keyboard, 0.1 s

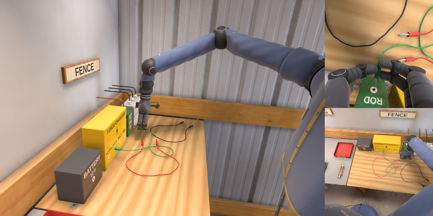R -86 545 1133, -6 100 -3, -1 -3 -100, 2, tips 0 -15 158, 15 9 160, -15 10 160. Base. Camera 595, 2 34 94, 100 -5 0

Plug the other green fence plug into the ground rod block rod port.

> a1 s1 x2
